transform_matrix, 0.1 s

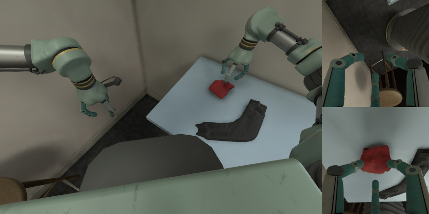R 528 -416 915, -7 7 -99, -97 -23 5, 62, tips 0 -40 147, 34 20 147, -34 20 146. L 401 175 931, 0 1 -100, -63 -78 0, 60, tips 0 38 147, 33 -19 147, -33 -19 147. Base. Head -8 56. Camera 96 -11 1363, 55 -8 -83, -14 -99 0
right matrix: 0.224 -0.972 -0.070 0.528 -0.971 -0.229 0.073 -0.416 -0.087 0.052 -0.995 0.915; gripper: 0.062; thumb: 0.000 -0.040 0.147; index: 0.034 0.020 0.147; middle: -0.034 0.020 0.146
left matrix: 0.776 -0.631 -0.001 0.401 -0.631 -0.776 0.006 0.175 -0.005 -0.004 -1.000 0.931; gripper: 0.060; thumb: 0.000 0.038 0.147; index: 0.033 -0.019 0.147; middle: -0.033 -0.019 0.147
base: 0.000 0.000 0.000
head: -0.141 0.978

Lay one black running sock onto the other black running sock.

right matrix: 0.223 -0.971 0.083 0.518 -0.970 -0.230 -0.080 -0.396 0.097 -0.063 -0.993 0.943; index: 0.035 0.020 0.147; middle: -0.033 0.020 0.146
head: -0.143 0.978
